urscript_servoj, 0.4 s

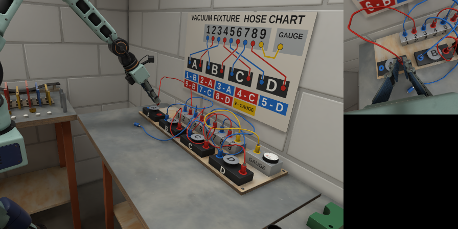R joints -40 38 -35 108 35 7 -4, 654 67 969, 58 -12 -80, -22 -98 -1, 14. Torso joints 385. Base. Camera -4 -705 1287, 66 66 -36, 72 -69 6
servoj([-0.6918, 0.6630, -0.6118, 1.8821, 0.6062, 0.1305, -0.0632])
rq_move(229)
set_torso([0.385])
set_base([0.000, 0.000, 0.0000])

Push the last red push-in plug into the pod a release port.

servoj([-0.5934, 0.6935, -0.4778, 1.9152, 0.6087, -0.0404, -0.0948])
rq_move(255)
